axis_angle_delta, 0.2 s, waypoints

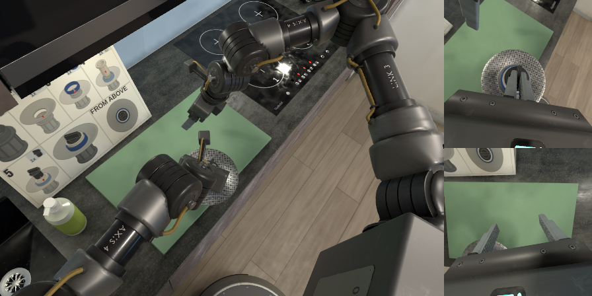R 558 -360 1060, 37 3 -93, 10 -100 1, 85. L 434 -247 1053, 11 -60 -79, -98 -18 0, 7. Camera 305 58 1722, 17 -48 -86, -85 -52 12

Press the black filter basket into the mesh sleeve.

right position: 0.0 0.0 0.0
left position: 0.0 0.1 -1.9; rotation: -0.30 -0.70 0.65 0.1; gripper: 0.0
